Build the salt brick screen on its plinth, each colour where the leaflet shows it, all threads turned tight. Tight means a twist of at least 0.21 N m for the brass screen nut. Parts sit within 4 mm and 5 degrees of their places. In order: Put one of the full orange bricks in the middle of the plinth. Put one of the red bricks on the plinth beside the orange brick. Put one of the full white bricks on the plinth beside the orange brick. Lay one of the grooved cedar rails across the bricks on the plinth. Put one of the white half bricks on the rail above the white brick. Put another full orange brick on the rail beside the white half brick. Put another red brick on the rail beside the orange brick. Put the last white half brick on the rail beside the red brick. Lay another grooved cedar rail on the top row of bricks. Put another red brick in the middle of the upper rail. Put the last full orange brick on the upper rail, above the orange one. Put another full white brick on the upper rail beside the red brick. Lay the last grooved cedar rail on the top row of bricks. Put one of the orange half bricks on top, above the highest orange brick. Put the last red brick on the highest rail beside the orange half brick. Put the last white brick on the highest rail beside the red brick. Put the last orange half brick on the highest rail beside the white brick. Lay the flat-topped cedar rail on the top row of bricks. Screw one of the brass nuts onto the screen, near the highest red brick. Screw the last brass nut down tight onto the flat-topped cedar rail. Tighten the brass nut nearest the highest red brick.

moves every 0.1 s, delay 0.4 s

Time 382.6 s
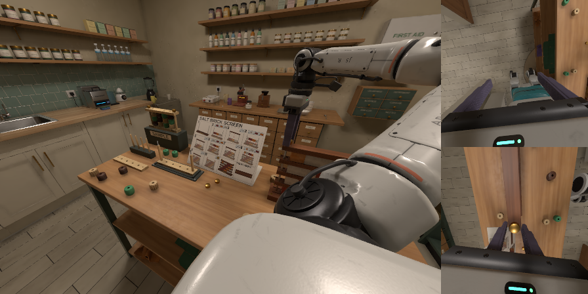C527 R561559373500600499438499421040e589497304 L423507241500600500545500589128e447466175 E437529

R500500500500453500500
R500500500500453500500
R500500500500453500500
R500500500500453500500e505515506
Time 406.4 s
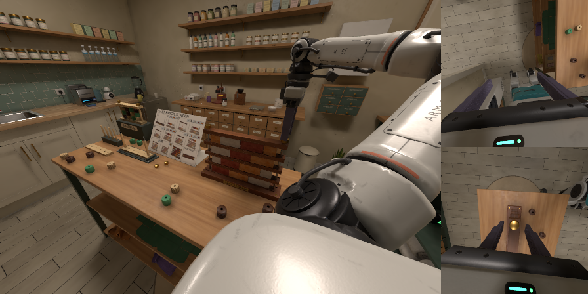C527 R558549374500600499448499415060e585493306 L423507241500600500545500589128e446466175 E437529

R478487455e514514490
R481489463e510511494
R486492472e506507497
R492497485e503504499
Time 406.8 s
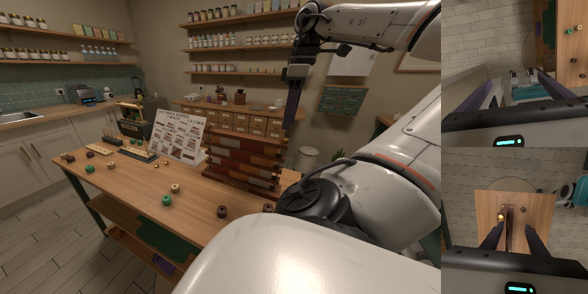C527 R550537359500600500448500415060e588492299 L423507241500600500545500589128e446466175 E437529

R497500495e501502501
R500500500499500501500
R500500500
hold
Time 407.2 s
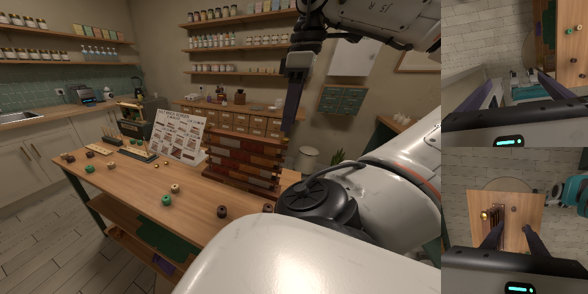C527 R544533347500600500448500415060e591495297 L423507241500600500545500589128e447466175 E437529

hold
hold
hold
hold
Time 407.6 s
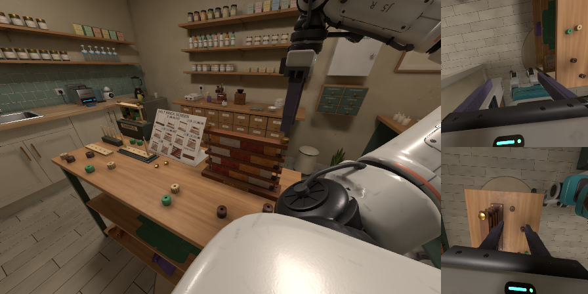C527 R544533346500600499448499415060e591496297 L423507241500600500545500589128e446466175 E437529

hold
hold
hold
hold
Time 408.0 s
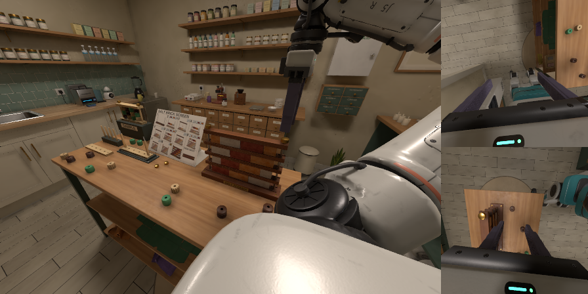C527 R544533346500600499448499415060e591496297 L423507241500600500545500589128e447466175 E437529

hold
hold
hold
hold
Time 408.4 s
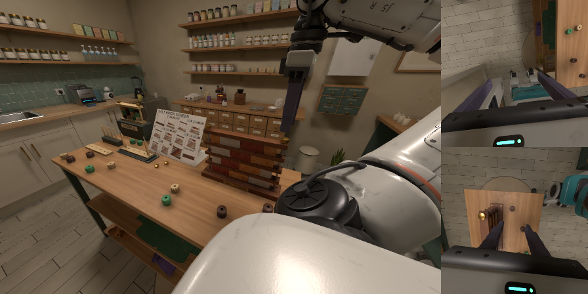C527 R544533346500600499448499415060e591496297 L423507241500600500545500589128e447466175 E437529

done
